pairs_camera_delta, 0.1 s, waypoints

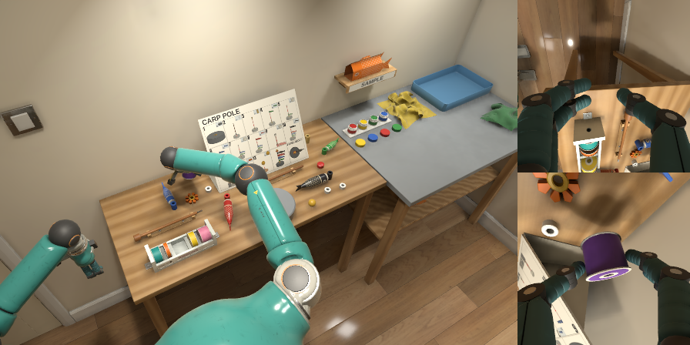R -265 -14 1442, 5 14 99, -91 -41 11, 59, tips 0 -31 145, 12 34 149, -12 57 147. L -502 274 1151, -7 51 86, -48 -77 43, 31, tips 0 25 145, 12 -23 146, -12 -23 147. Base. Camera 1151, 0 -68 -73

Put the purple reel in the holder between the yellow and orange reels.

R: position x=+0 y=+1 z=-37 rotation rx=-6.5 ry=-0.2 rz=+6.3 grip=-14 thumb thumb_x=+0 thumb_y=+13 thumb_z=-3 index index_x=+0 index_y=-18 index_z=-4 middle middle_x=+0 middle_y=+0 middle_z=+0 | L: position x=+0 y=+0 z=+0 grip=+1 thumb thumb_x=+0 thumb_y=+0 thumb_z=+0 index index_x=+0 index_y=+0 index_z=+0 middle middle_x=+0 middle_y=+0 middle_z=+0 | base forward=+0 left=-1 turn_left=+0.0
